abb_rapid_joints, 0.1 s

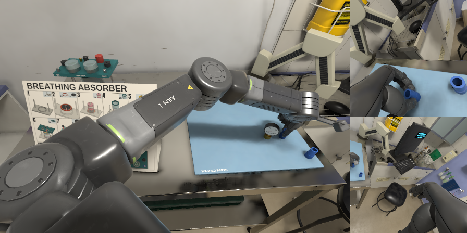R joints 122 65 -61 94 90 -115 28, 366 -388 483, 0 0 -100, 100 0 0, 96, tips 15 -12 123, 21 106 124, 4 106 125, -13 107 122, -28 104 102. L joints 90 2 -113 52 69 -51 66, 654 -1 44, 0 0 -100, -100 -2 0, 15, tips 15 -31 125, 24 -60 125, 7 -62 125, -10 -41 59, -21 -40 53. Torso joints 376. Base. Head 41 45. Camera 55 51 548, 53 47 -71, 66 -75 0
T_ROB_R: MoveAbsJ [122.3,65.0,-60.5,93.9,89.5,-115.1,28.2], vmax, fine, tool0;
T_ROB_R: g_MoveTo 96.0;
T_ROB_R: Set_thumb [15.0,-12.1,123.1];
T_ROB_R: Set_index [21.1,105.7,124.2];
T_ROB_R: Set_middle [4.0,106.3,125.3];
T_ROB_R: Set_ring [-12.5,106.7,121.6];
T_ROB_R: Set_little [-28.1,104.4,102.2];
T_ROB_L: MoveAbsJ [90.3,1.8,-113.1,51.9,69.4,-51.3,66.3], vmax, fine, tool0;
T_ROB_L: g_MoveTo 14.8;
T_ROB_L: Set_thumb [15.2,-31.0,124.6];
T_ROB_L: Set_index [23.6,-59.8,125.1];
T_ROB_L: Set_middle [6.5,-61.9,125.3];
T_ROB_L: Set_ring [-9.7,-40.8,58.6];
T_ROB_L: Set_little [-21.3,-39.9,53.0];
Set_torso [375.9];
Set_base [0.0,0.0,0.0];
Set_head [41.2,45.1];

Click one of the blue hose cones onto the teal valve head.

T_ROB_R: MoveAbsJ [122.1,65.2,-60.5,94.2,89.6,-115.0,28.3], vmax, fine, tool0;
T_ROB_R: Set_thumb [14.9,-12.0,123.1];
T_ROB_L: MoveAbsJ [92.7,2.8,-112.3,53.9,70.8,-53.1,65.6], vmax, fine, tool0;
T_ROB_L: g_MoveTo 0.0;
T_ROB_L: Set_thumb [16.0,-40.8,121.5];
T_ROB_L: Set_index [22.9,-55.8,123.8];
T_ROB_L: Set_middle [6.2,-56.1,122.7];
T_ROB_L: Set_ring [-9.8,-41.4,57.6];
T_ROB_L: Set_little [-21.0,-40.4,52.0];
Set_torso [377.1];
Set_base [-0.1,-0.2,0.0];
